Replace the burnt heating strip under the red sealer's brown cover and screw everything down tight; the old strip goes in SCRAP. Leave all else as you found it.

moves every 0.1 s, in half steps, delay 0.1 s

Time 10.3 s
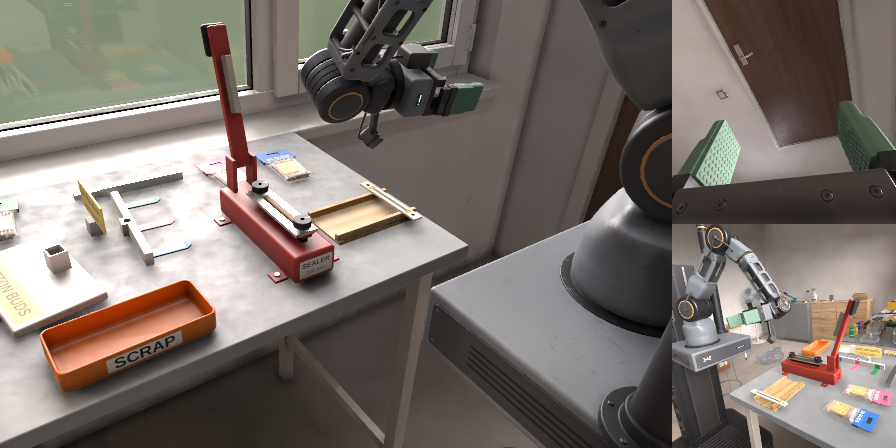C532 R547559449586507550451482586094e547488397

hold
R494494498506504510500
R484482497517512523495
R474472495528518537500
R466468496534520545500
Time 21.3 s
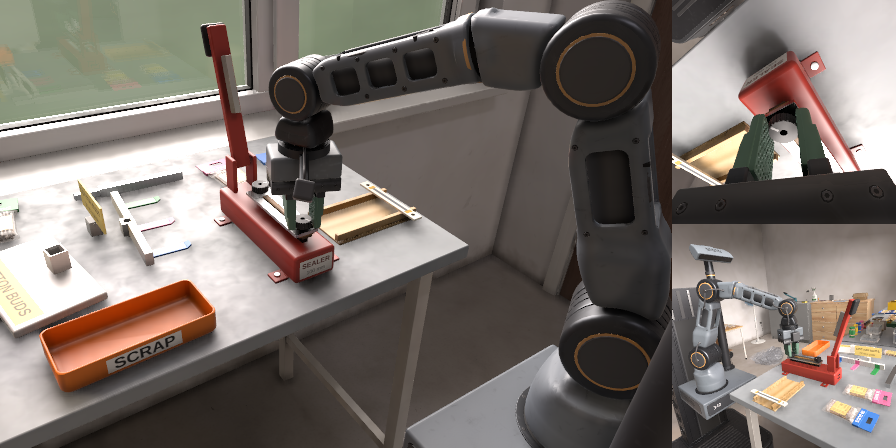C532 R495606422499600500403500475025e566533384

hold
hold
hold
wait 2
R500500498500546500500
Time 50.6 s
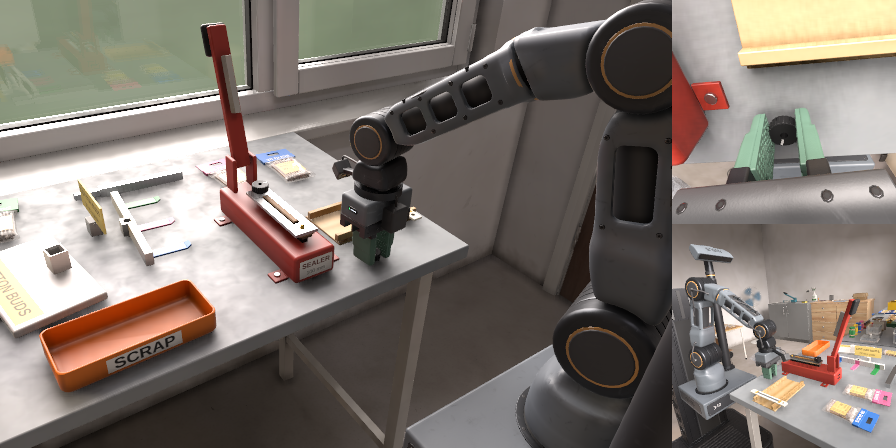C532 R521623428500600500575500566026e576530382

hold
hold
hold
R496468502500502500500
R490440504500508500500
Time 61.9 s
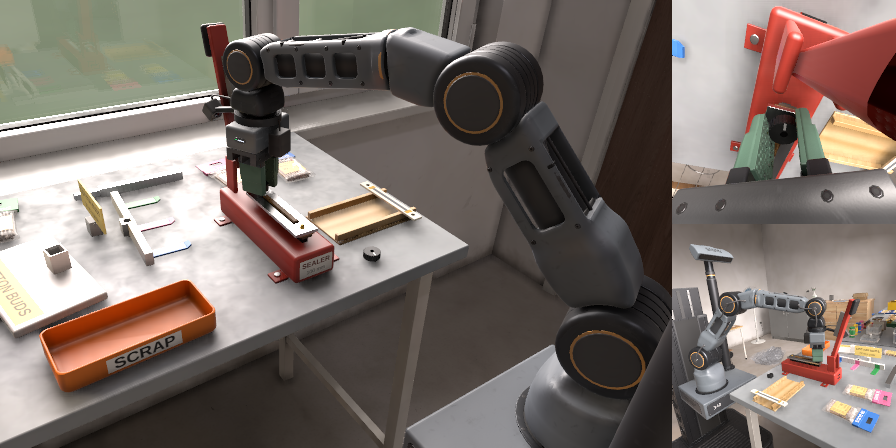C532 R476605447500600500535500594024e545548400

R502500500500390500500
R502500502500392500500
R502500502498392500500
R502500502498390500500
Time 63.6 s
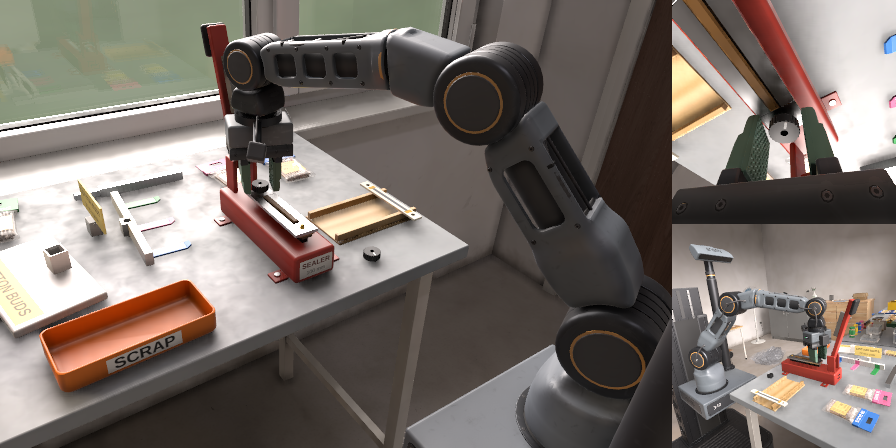C532 R476605448500600500404500473034e545548400

R502500500500546500500
R502500500500592500500
R500500500500608500500
R500500500500610500500
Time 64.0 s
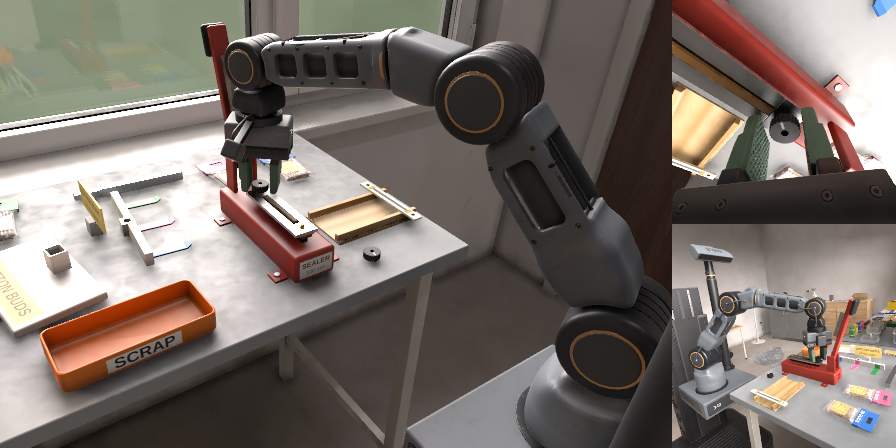C532 R477605447500600500401500516034e546548400

R500500500500610500500
R500500500500610498500
R500500500500608498500
R500500500502608500500
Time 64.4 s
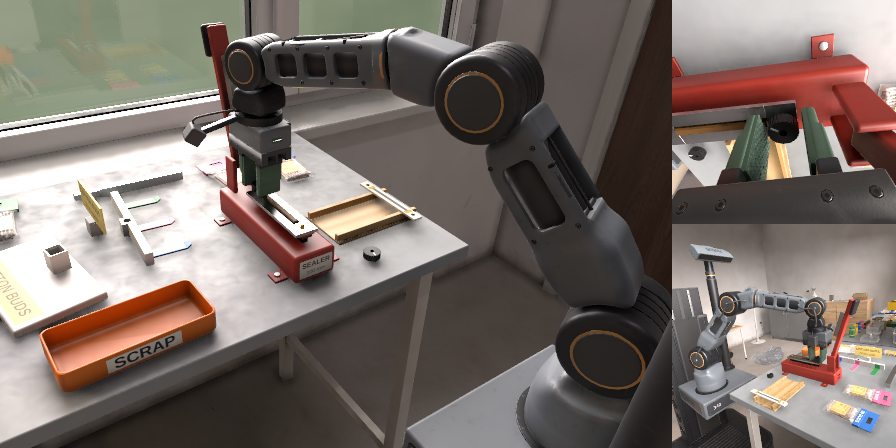C532 R477605447500600500446500584034e546548400

R500498500502610500500
R500500500500610500500
R500500500500610500500
R500500500500610500500
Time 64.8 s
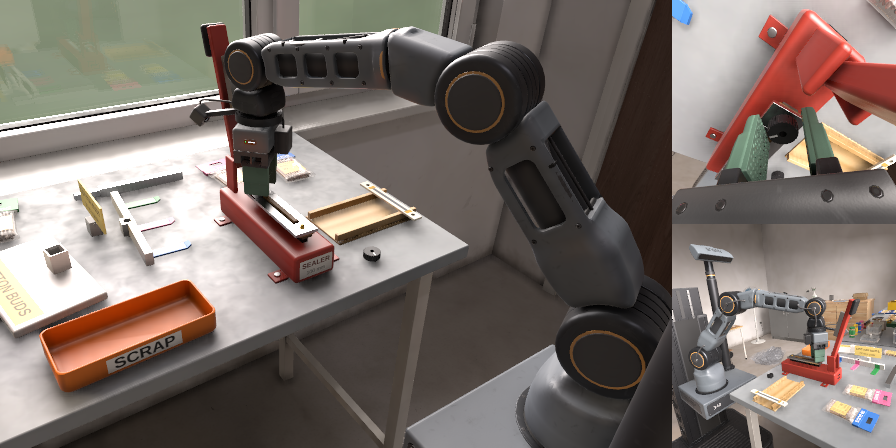C532 R477605447500600500526500597034e546548400

R500500500500608498500
R500500500500608498500
R500500500500610500500
R500500500500610500500
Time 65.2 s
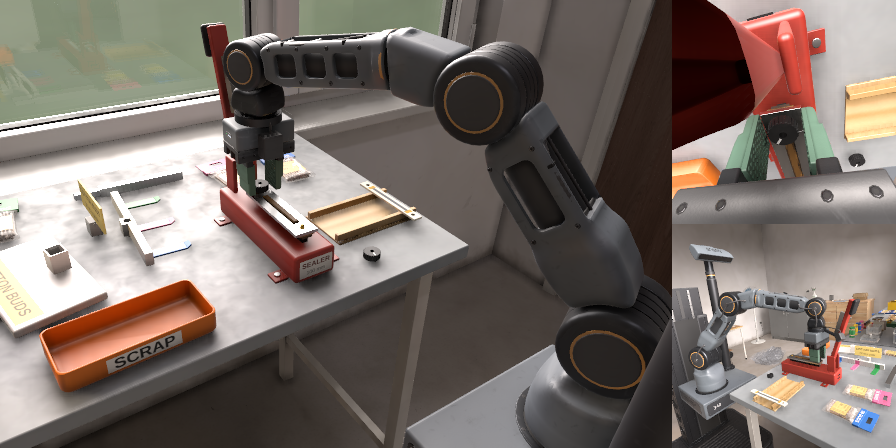C532 R476605447500600500589500546034e545548400

R500500500500610500500
R500500500500610500500
R500498500500610500500
R500500500500608500500
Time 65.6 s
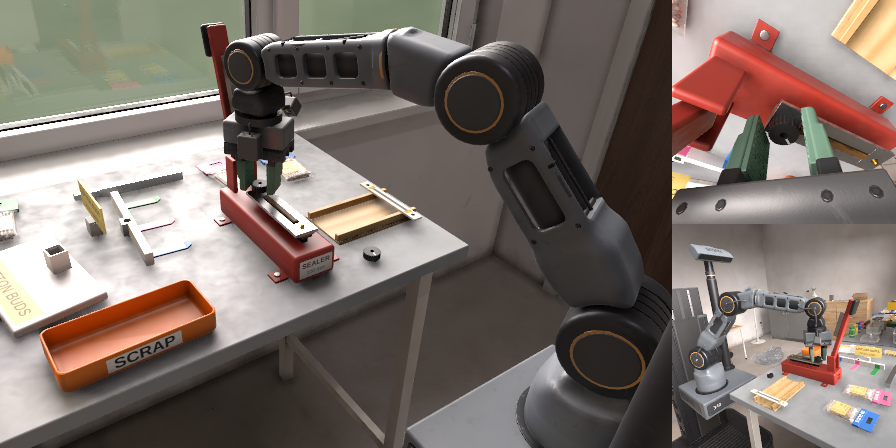C532 R476605447500600500594500465034e546548400

R500500500500608498500
R500500500500610498500
R500500500502610500500
R502500500502606500466
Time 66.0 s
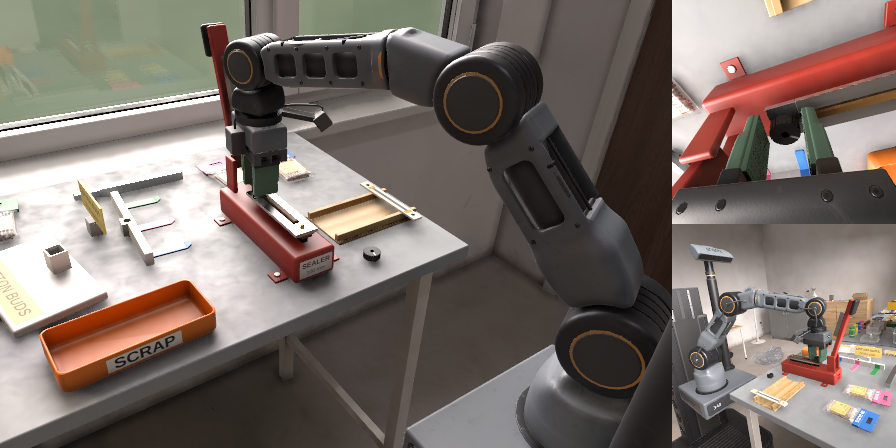C532 R476605447500600500538500407034e545548401

R500498500500592500500
R500500500500572500500
R500500500500542500500
hold
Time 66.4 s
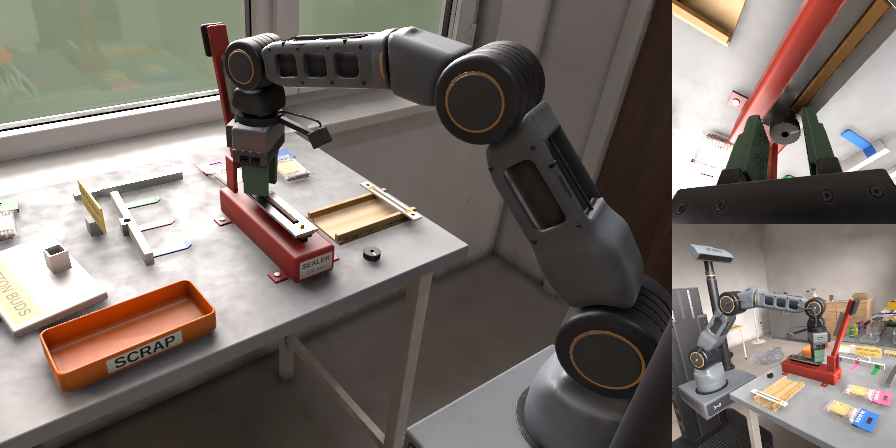C532 R477605447499600500477500403029e546548400

hold
hold
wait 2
R500500502500454500500
R500500502500406500500
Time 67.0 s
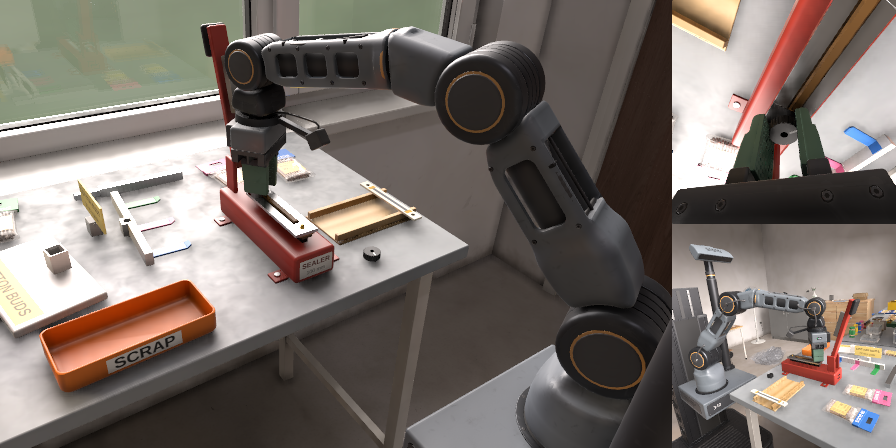C532 R477605447499600500474500403024e546548400

R500500502500390500500
R500500500500390500500
R500500500500390500500
R500500500500390502500
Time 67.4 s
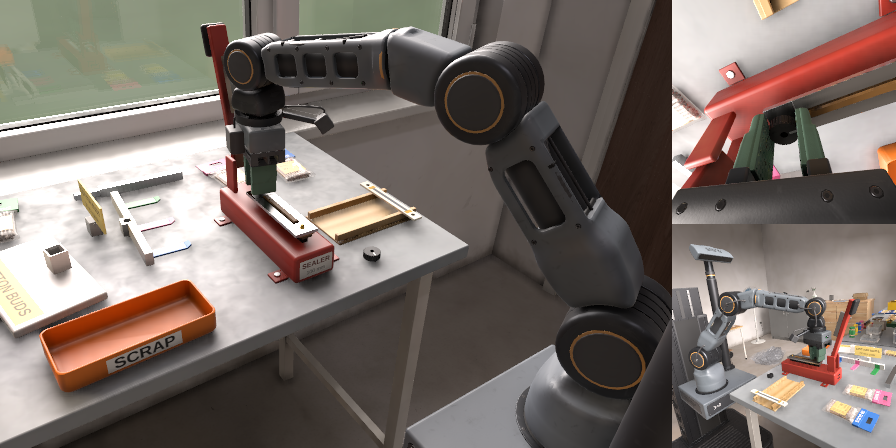C532 R477605447500600500547500412024e546548400

R500500500498390502500
R500500500498390500500
R500500500500390500500
R500500500500390502500
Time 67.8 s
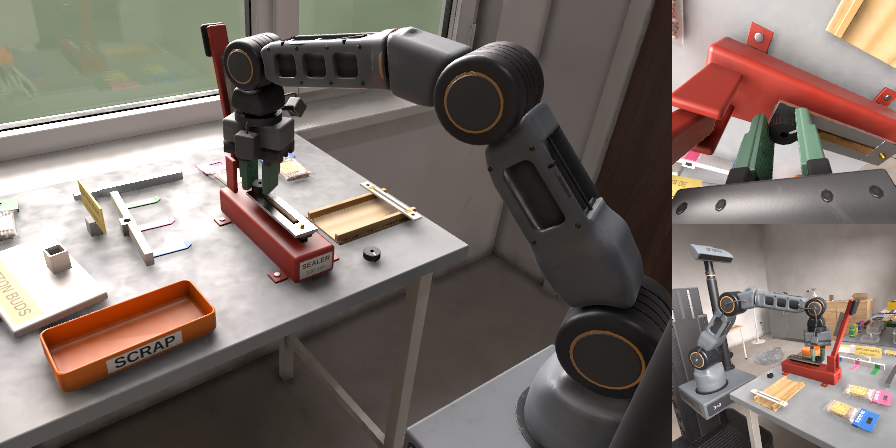C532 R476605447500600500597500476024e545548400

R502500500500390502500
R502500500500392500500
R502500500498390500500
R502500500498390500500
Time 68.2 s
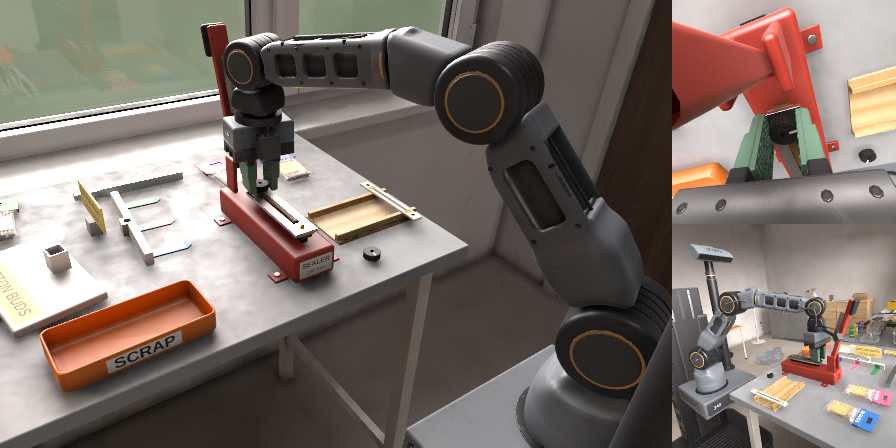C532 R476605447500600501583500556024e546548400

R502500500498390500500
R502500500498390500500
R502500500498392500500
R502500500498390500500
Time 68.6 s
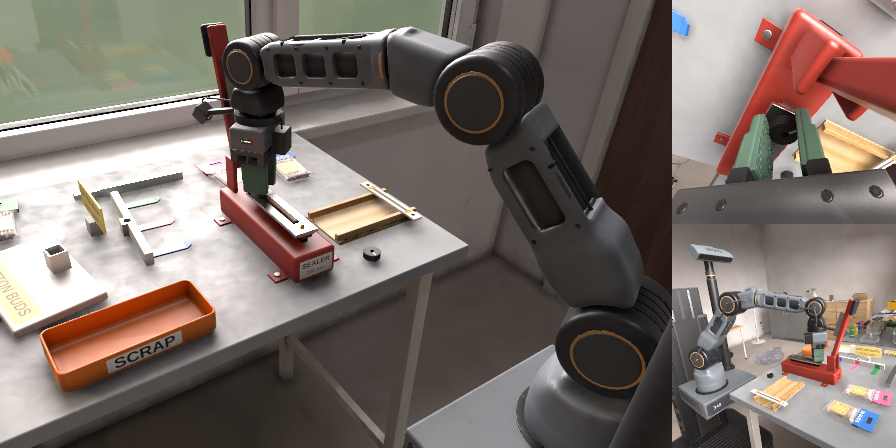C532 R476605447500600501514499599024e546548400

R502500502498390500500
R502500502498390500500
R502500502500392500500
R502500502500392500500
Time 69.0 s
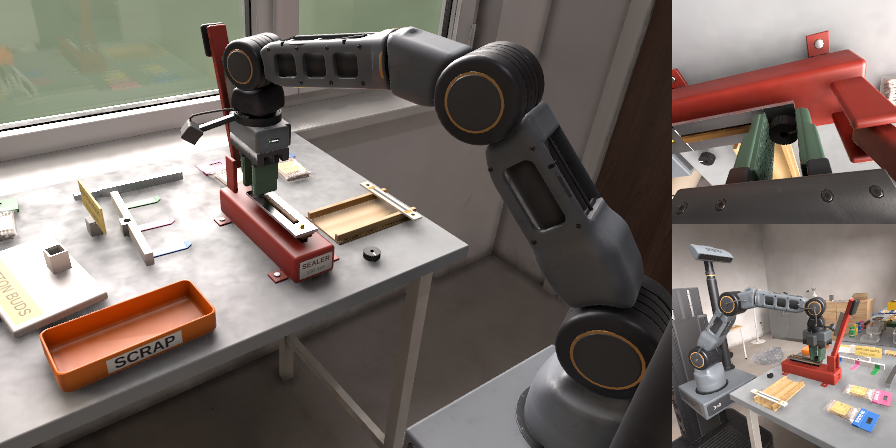C532 R476605447500600500436500577024e546548400

R502500502500390500500
R502500502500392500500
R502500502500408500500
R500500502500430500510
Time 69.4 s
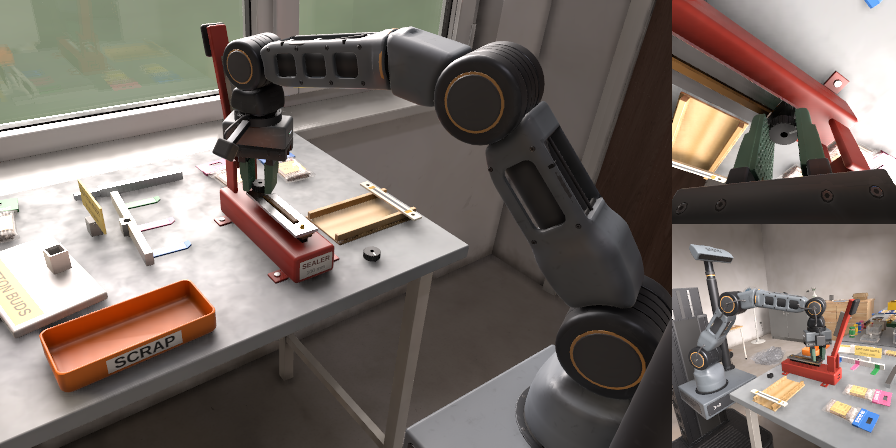C532 R476605447500600500400500506024e546548400

R500500502500460500500
hold
R500500502500498500500
hold
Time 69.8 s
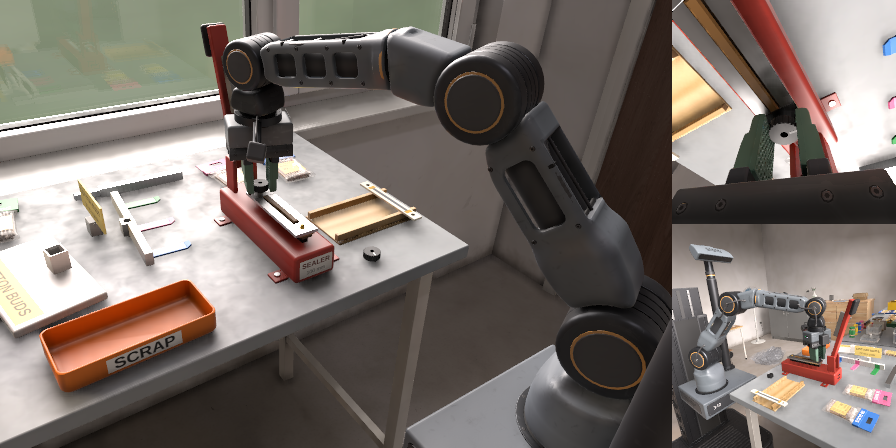C532 R476605447500600500404500472024e546548400

hold
hold
hold
hold
R500500500500546500500
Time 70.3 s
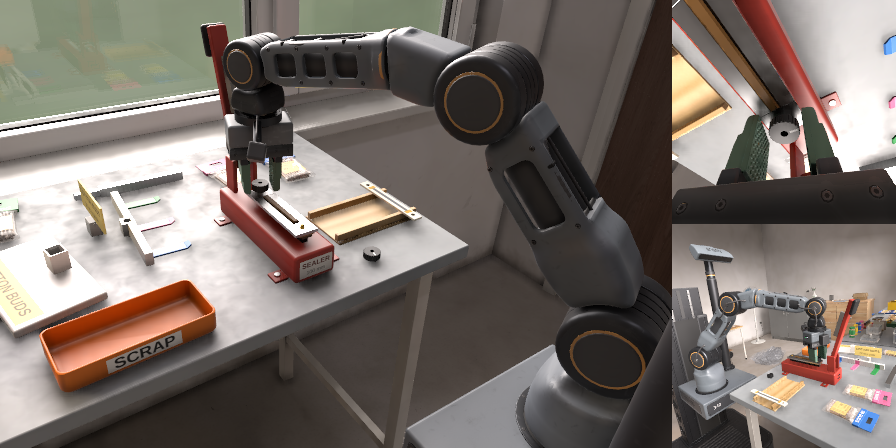C532 R476605447500600500404500472034e545548400

R500500500500592500500
R500500500500608500500
R500500500500610500500
R500500500500610500500
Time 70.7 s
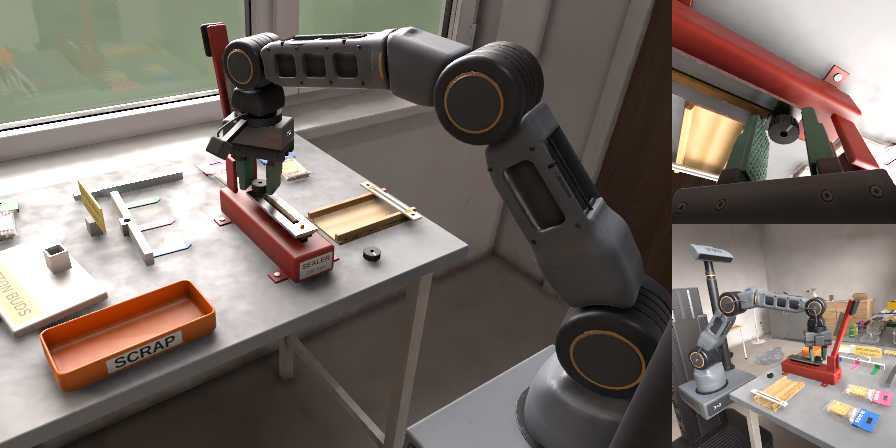C532 R476605447500600500407500536034e546548400

R502500500500610500500
R502500500500610498500
R500500500500610498500
R498500500502608500500
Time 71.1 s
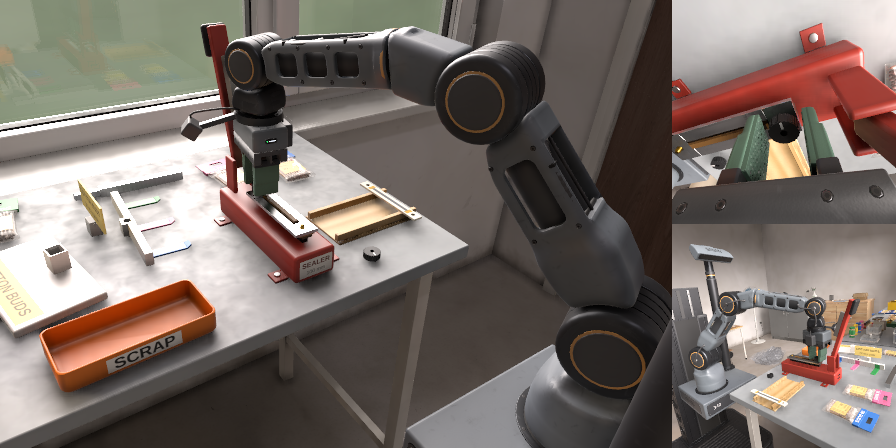C532 R477605447500600500465500594034e546548400

R500498500502608500500
R500498500500610500500
R500500502500610500500
R500502500500608500500
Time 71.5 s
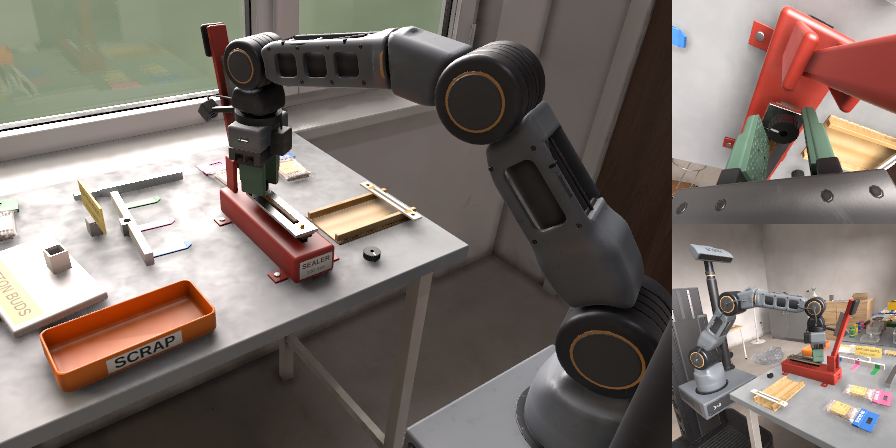C532 R476605447500600500545500589034e546548400

R500500500500610500500
R500500500500610500500
R500500500500610500500
R500500500500608498500
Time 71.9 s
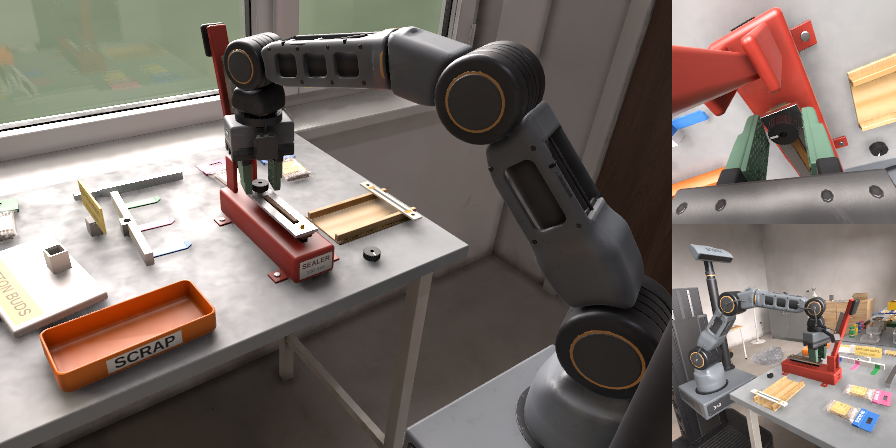C532 R476605447500600501596500527034e546548400

R500500500500608498500
R500500500500610500500
R500498500500610500500
R500498500500610500500
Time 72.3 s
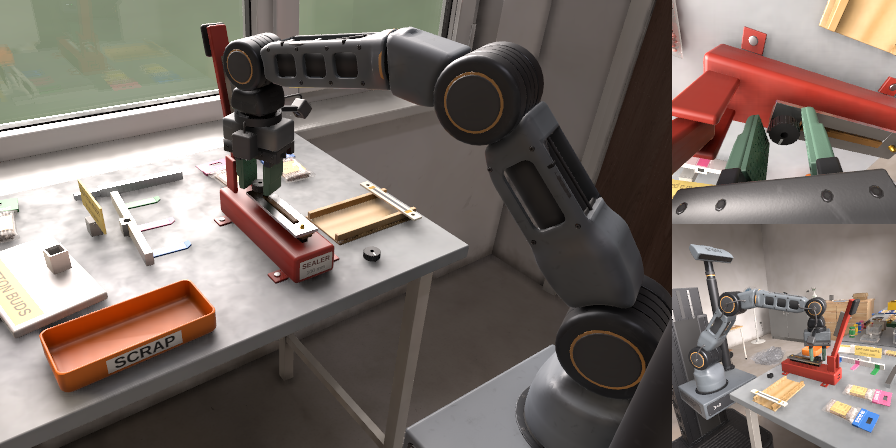C532 R476605447500600500585500447034e546548400

R500500500500610500500
R502500500502608500500
R502500500502606500466
R500500500500592500500
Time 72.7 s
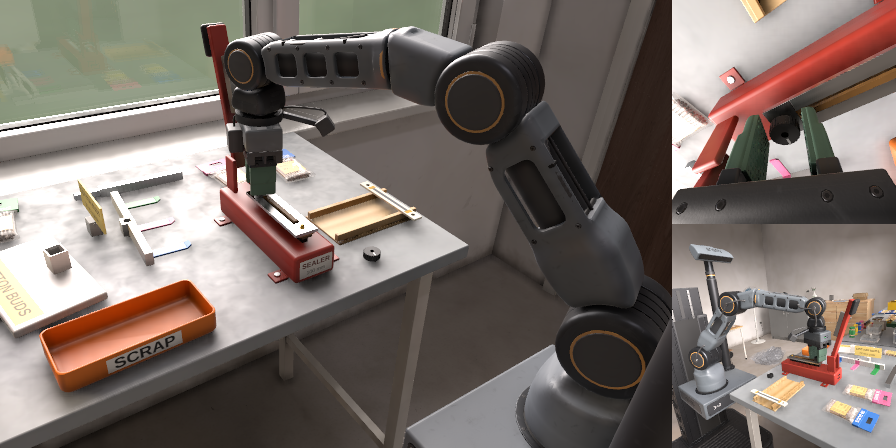C532 R477605447500600501518501402034e546548400

R500500500500572500500
R500500500500540500500
R500500500500514500500
hold
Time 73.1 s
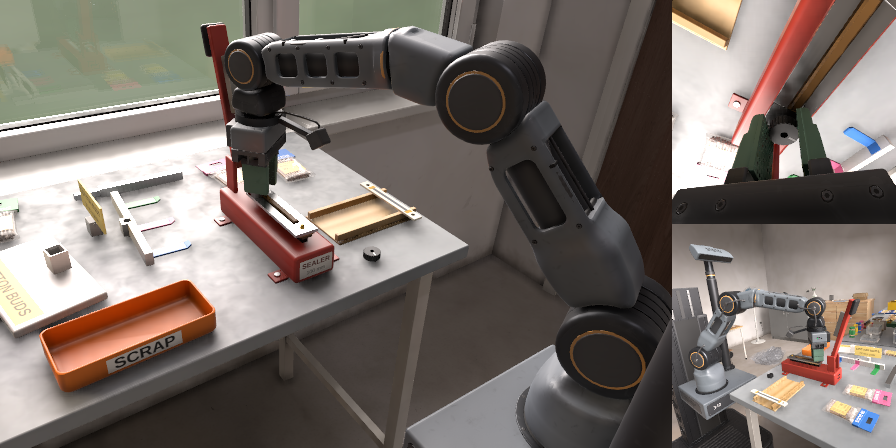C532 R477605447500600500474500403025e546548400

hold
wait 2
R500500502500452500500
R500500502500406500500
R500500502500390500500
